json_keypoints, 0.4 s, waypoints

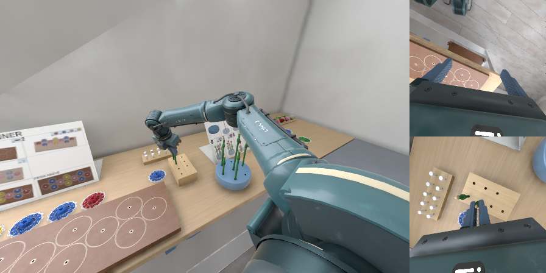R 592 -317 131, 15 -34 -93, -93 -37 -1, 7. L 338 331 235, 0 0 -100, 0 100 0, 110. Base. Head -43 30. Camera 96 -61 523, 64 -59 -50, -68 -73 0
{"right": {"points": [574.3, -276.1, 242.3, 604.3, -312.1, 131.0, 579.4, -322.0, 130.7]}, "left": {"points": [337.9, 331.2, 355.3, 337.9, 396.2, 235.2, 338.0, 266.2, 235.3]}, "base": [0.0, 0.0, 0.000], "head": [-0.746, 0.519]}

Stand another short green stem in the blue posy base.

{"right": {"points": [574.1, -276.2, 257.3, 601.3, -313.3, 146.0, 582.3, -320.9, 145.8]}, "left": {"points": [338.1, 331.0, 355.2, 338.1, 395.9, 235.1, 338.2, 265.9, 235.2]}, "head": [-0.745, 0.520]}
